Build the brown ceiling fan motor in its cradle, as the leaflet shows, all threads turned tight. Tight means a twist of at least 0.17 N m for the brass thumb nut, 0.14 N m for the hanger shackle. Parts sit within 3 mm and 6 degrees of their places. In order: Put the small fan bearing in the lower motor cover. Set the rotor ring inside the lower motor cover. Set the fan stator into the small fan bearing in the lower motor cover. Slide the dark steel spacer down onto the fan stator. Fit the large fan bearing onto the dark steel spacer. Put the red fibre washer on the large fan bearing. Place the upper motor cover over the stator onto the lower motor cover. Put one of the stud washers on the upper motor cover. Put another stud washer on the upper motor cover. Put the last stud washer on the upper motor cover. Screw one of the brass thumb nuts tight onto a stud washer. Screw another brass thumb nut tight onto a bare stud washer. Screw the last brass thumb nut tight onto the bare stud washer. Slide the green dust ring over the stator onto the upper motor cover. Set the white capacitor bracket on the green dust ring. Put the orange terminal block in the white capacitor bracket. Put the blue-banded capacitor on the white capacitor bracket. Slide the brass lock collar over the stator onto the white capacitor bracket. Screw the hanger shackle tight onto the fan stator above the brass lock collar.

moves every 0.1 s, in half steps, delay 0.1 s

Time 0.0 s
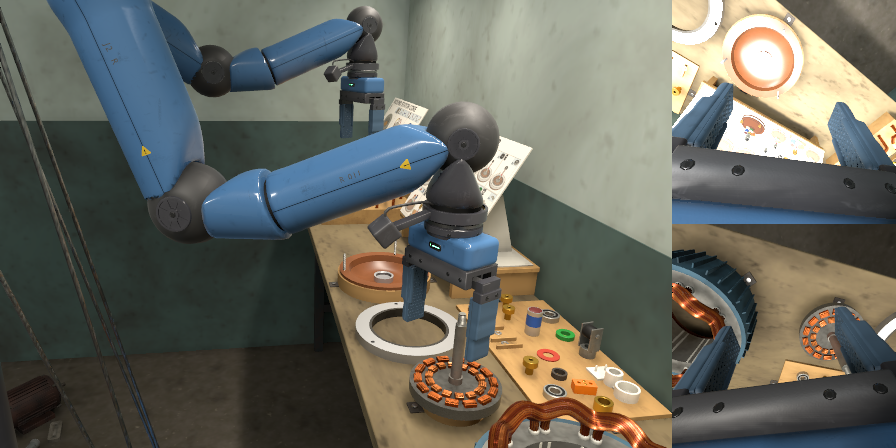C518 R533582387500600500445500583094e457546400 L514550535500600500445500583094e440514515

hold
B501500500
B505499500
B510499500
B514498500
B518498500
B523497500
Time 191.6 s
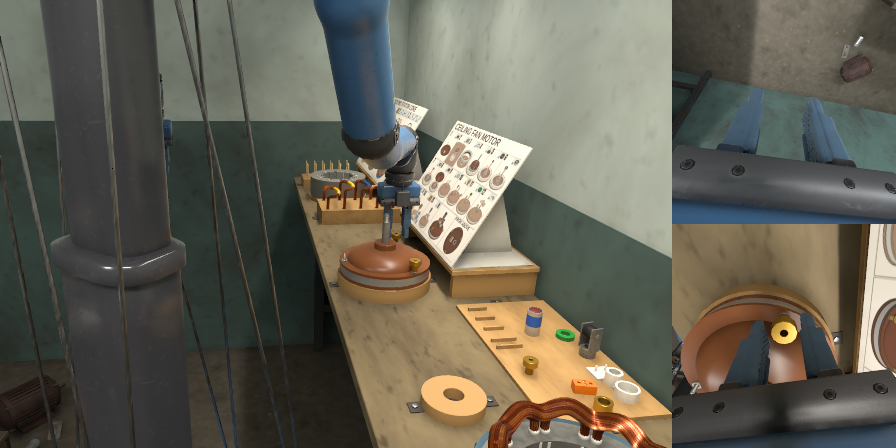C518 R539611554500600499598500521032e513535475 L389579572495597525402499481040e406551481

R497498493500388500500
R499498496502384500500
R499498496502382500500
R497500495500382500500
R497500495500384500500
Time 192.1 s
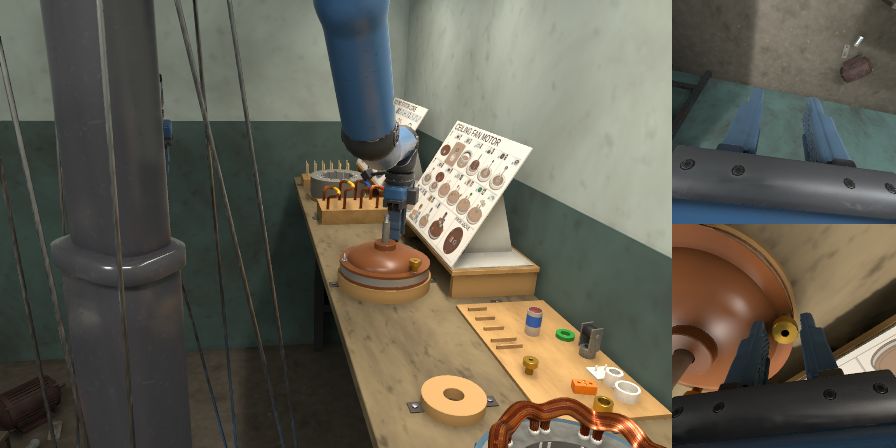C518 R539611554500600500527500596032e513536475 L389579572495597525402499481040e406551481

R498498498500384500500
R499498496500384500500
R497498495500384500500
R497500495500384500500
R497498495500384500500
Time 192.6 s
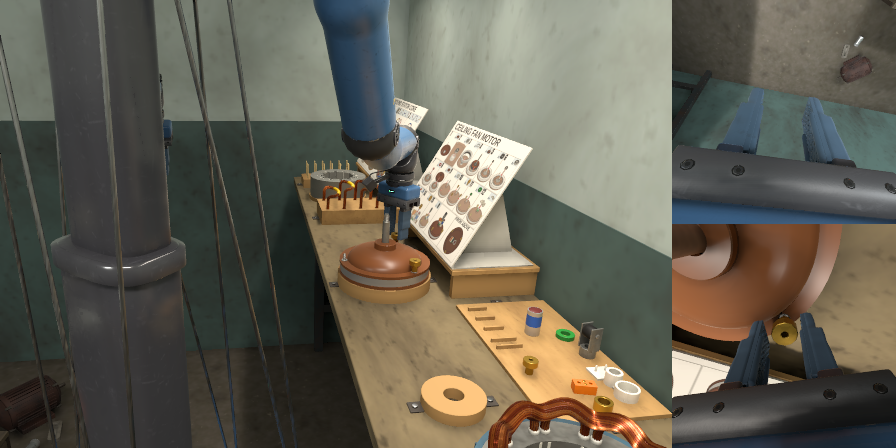C518 R539611554500600500426500567032e513536475 L389579572495597525402499481040e406551481

R499498496500382500500
R499500496500382500500
R497498495500384500500
R497498493500384500500
R497500493500384500500
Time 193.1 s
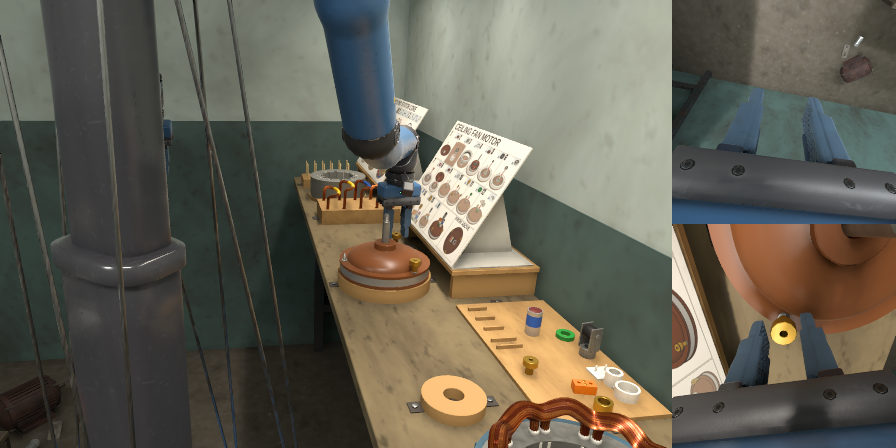C518 R539611554500600500408499462032e513535475 L389579572495597525402499481040e406551481

R497500495500384500500
R499498496500384500500
R499498496500384500500
R497498495500384500500
R497498495502382500500
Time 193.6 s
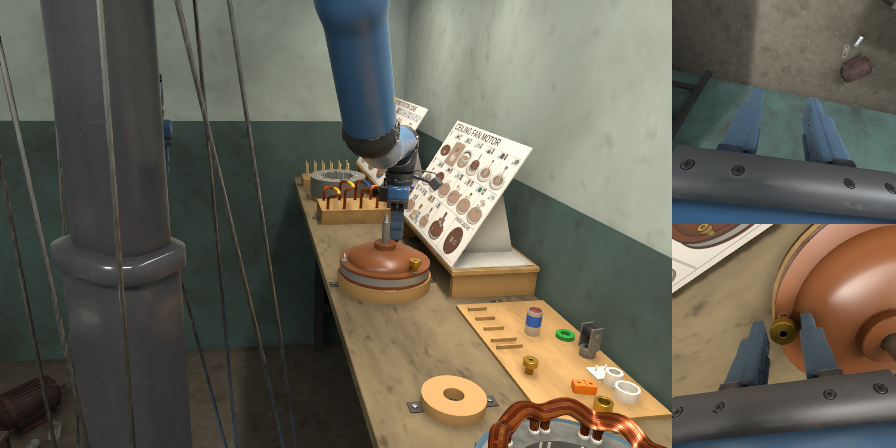C518 R539611554500600499506499400032e513535476 L389579572495597525402499481040e406551481

R497500493502382500500
R499500494500392500484
R499498496500434500500
R497498497500478500500
R497500495
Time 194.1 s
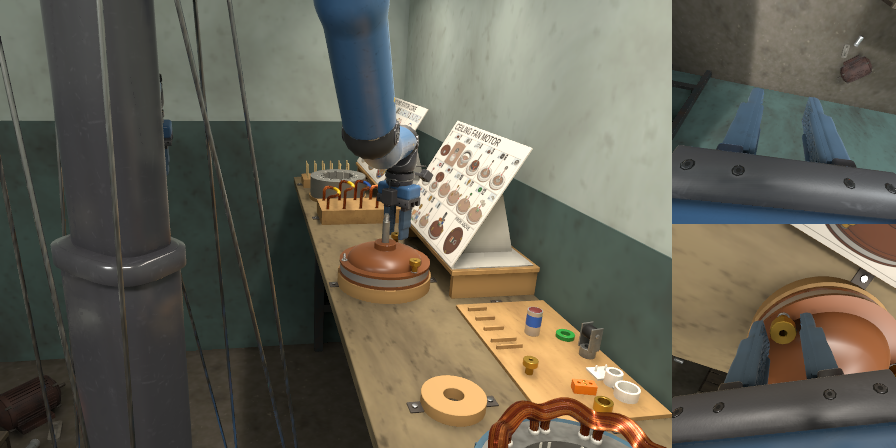C518 R539611554500600499572500431032e513535475 L389579572495597525402499481040e406551481

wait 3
R499498496500500500492
hold
hold
R499498496500550498500
R499498496500600498500
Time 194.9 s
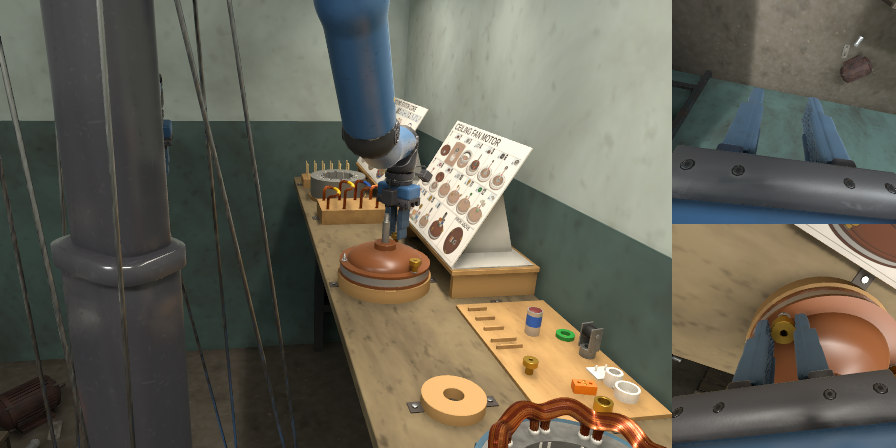C518 R539611554500600499560499420023e513535476 L389579572495597525402499481040e406551481

R499498496500614500500
R499498494500616500500
R499498494500616498500
R499498494500616500500
R497498493500618500500
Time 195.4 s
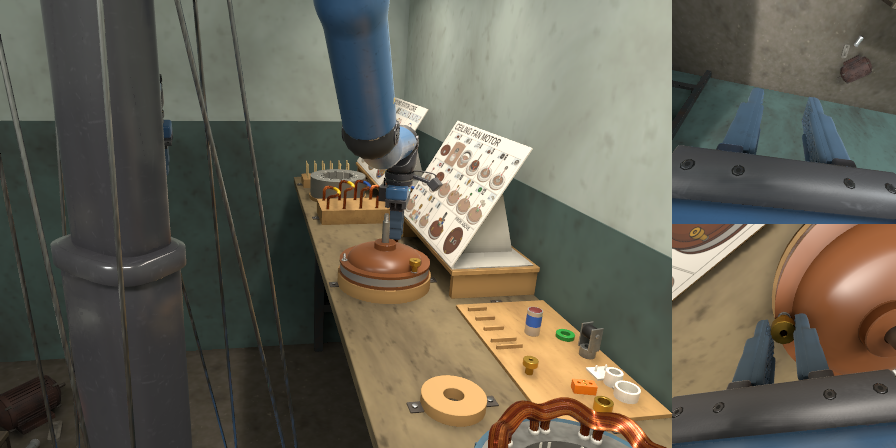C518 R539611554500600500466499406023e513535475 L389579572495597525402499481040e406551481

R497498493500618500500
R497498493498616500500
R497498493498616500500
R497498493500616500500
R497498493500616500500
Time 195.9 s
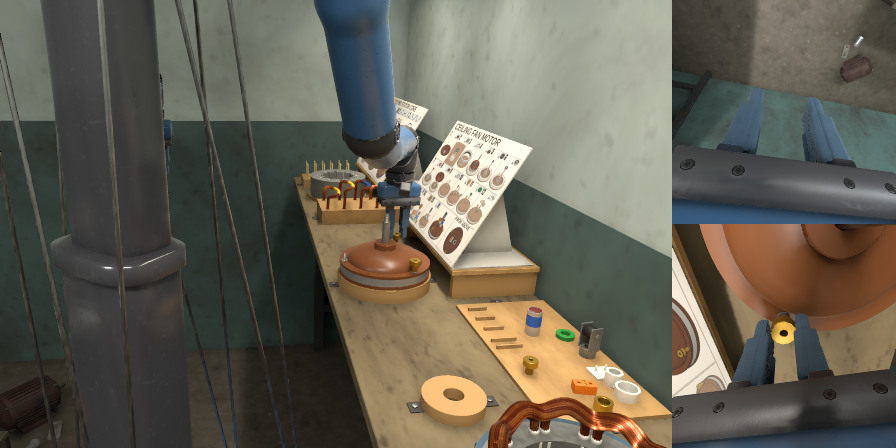C518 R539611554499600500400499491023e513535476 L389579572495597525402499481040e406551481

R497498493500616500500
R497498493500618500500
R497498493500618500500
R497498493500616500500
R495498493500616500500
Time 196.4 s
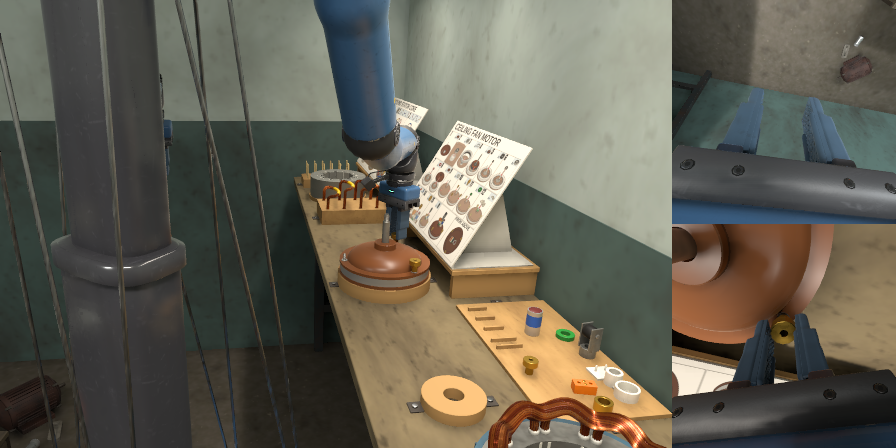C518 R539611554500600501449499586023e513536475 L389579572495597525402499481040e406551481

R495498493500616500500
R495498493500616500500
R495498493500618500500
R495498495500618502500
R497496495500616500500
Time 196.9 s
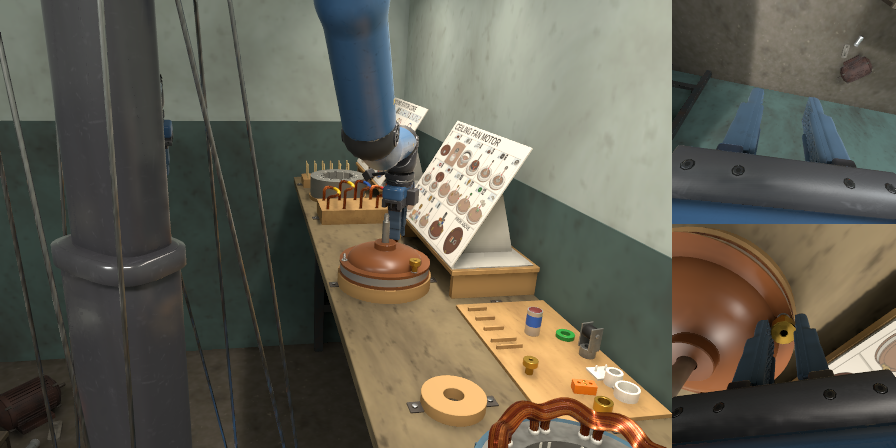C518 R539611554501600500555499583023e513536475 L389579572495597525402499481040e406551481

R497496495500616500500
R497496495500608500510
R497496495500568500500
hold
hold
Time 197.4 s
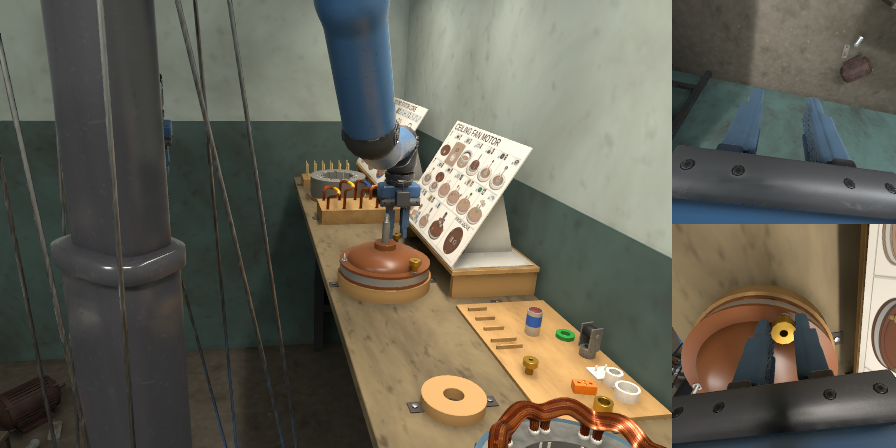C518 R539611554500600500599500513023e513535475 L389579572495597525402499481040e406551481

hold
R497500495500500500500
R497500495500492500500
R497500495500450500500
R499500494500406500500
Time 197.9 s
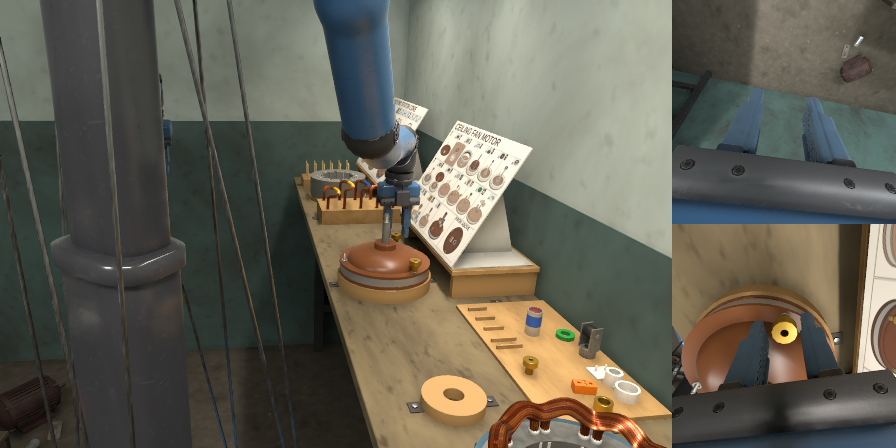C518 R539611554500600500596500529033e513535475 L389579572495597525402499481040e406551481

R499498494500388500500
R497498495500384500500
R497498495500384500500
R497498495500382500500
R499500496500382500500
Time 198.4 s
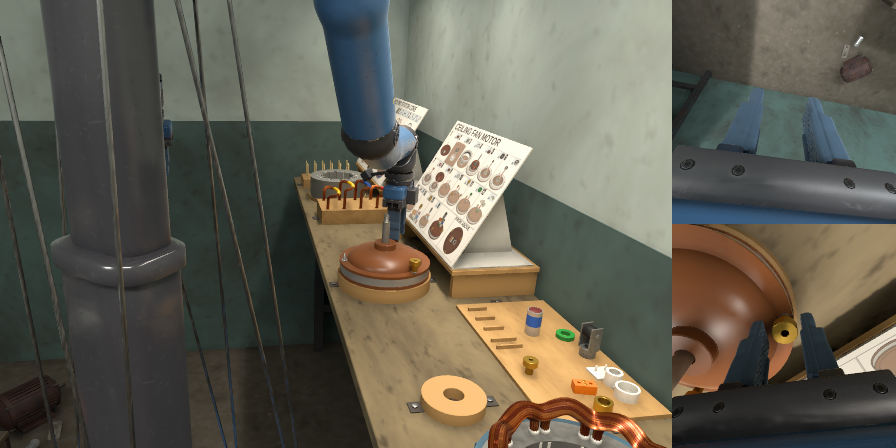C518 R539611554501600500528500596033e513535475 L389579572495597525402499481040e406551481

R499500496500384502500
R499498496500384502500
R497498495502384500500
R497498495502384500500
R497498495500384500500
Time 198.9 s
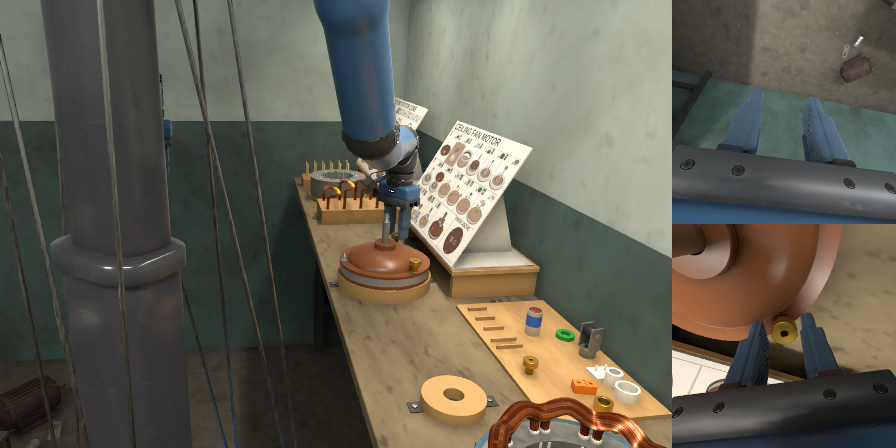C518 R539611554500600500425499567033e513536475 L389579572495597525402499481040e406551481

R499498496500384500500
R497500495500382500500
R497500495500382500500
R497498495500384500500
R497498493500384500500
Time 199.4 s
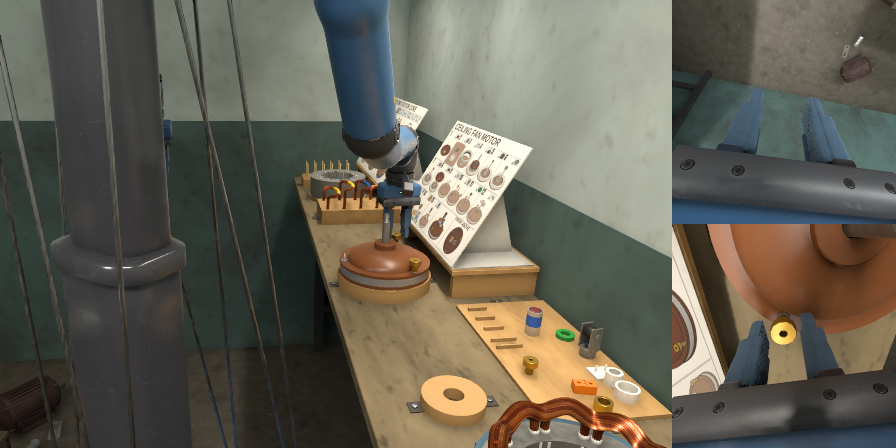C518 R539611554499600500408499461033e513535475 L389579572495597525402499481040e406551481

R499498494502384500500
R499500496502384500500
R497500495500384500500
R497498495500384500500
R497498495500384500500
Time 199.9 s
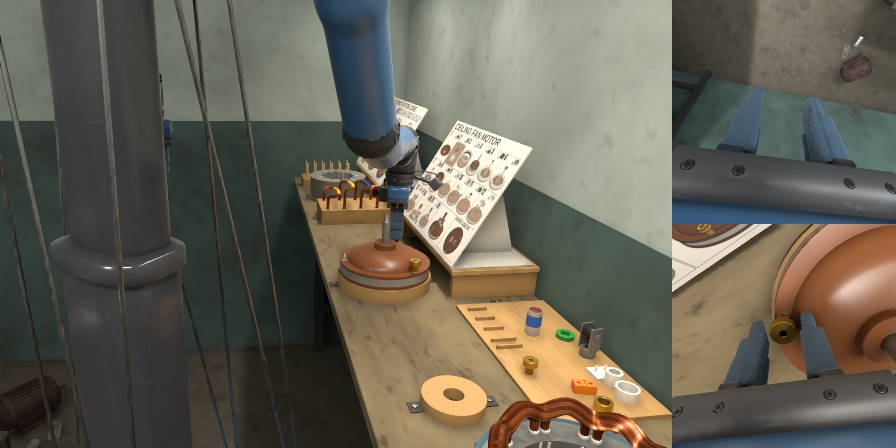C518 R539611554499600499495499400033e513535476 L389579572495597525402499481040e406551481

R499498496502384500500
R499498496502392500483
R497500493500434498500
R497500493500476498500
R497498493500496500500
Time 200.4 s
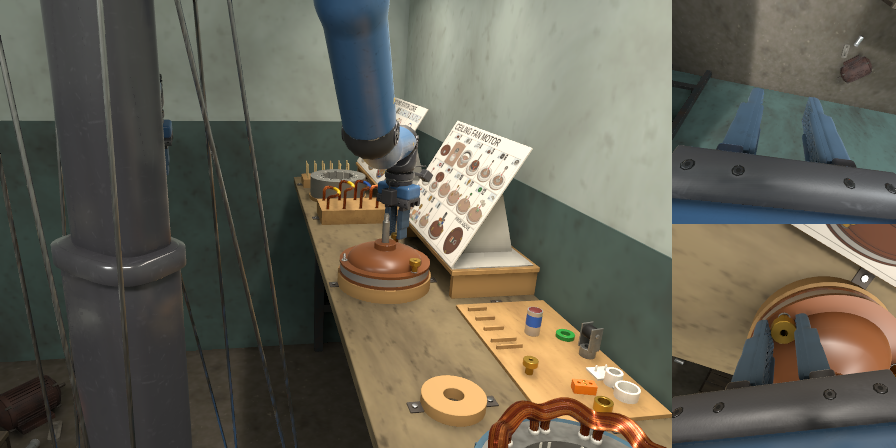C518 R539611554500600500572499431024e513535475 L389579572495597525402499481040e406551481

hold
hold
R497498495500500500490
hold
R497498493500528500500
R497498493500576500500
